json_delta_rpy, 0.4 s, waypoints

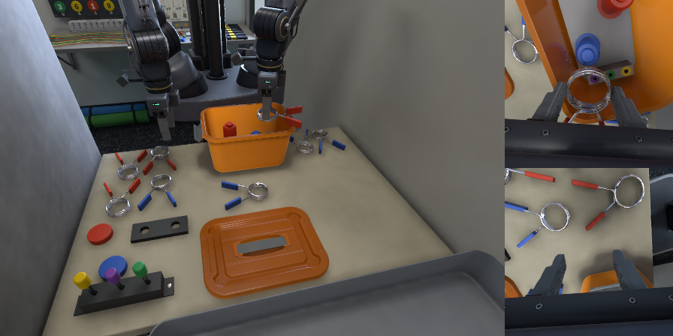R 330 -224 152, 0 0 -100, -97 26 0, 60. L 375 58 192, -1 0 -100, -90 44 1, 58. Base. Camera 1025 -209 557, -72 25 -64, 32 95 1

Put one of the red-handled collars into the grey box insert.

{"right": {"position": {"x": -11.2, "y": -72.9, "z": -39.9}, "rotation": {"roll": -0.3, "pitch": 0.0, "yaw": -32.0}}, "left": {"position": {"x": -48.2, "y": -49.8, "z": -0.2}, "rotation": {"roll": -0.1, "pitch": 0.0, "yaw": -37.9}, "grip": 0.49}}
